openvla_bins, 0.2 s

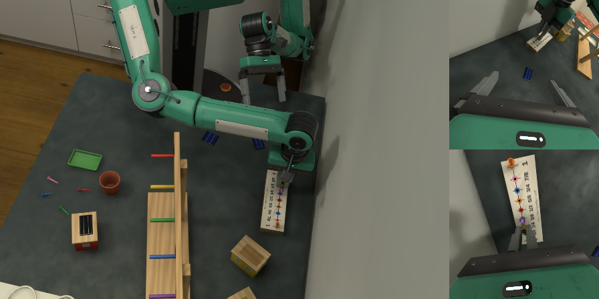R 153 86 1387, -12 62 77, -98 -18 0, 11. L 114 -143 1490, 13 99 4, -87 13 -48, 110. Camera 1207, 10 -58 -81

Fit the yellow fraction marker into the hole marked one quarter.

128 129 129 128 128 128 0 128 128 128 128 128 128 255
